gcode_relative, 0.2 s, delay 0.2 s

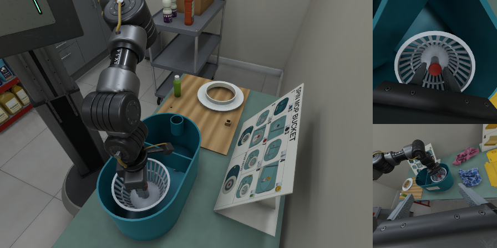R 442 -199 460, 47 69 -55, 66 -69 -30, 110. L 627 88 140, 0 0 -100, 87 -50 0, 42. Base. Camera 931 16 705, -54 41 -74, 60 80 0

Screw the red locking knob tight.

T2 G91 G1 X-0.3 Y0.3 Z0.8 A0.0 B-0.1 C24.0 S41.6
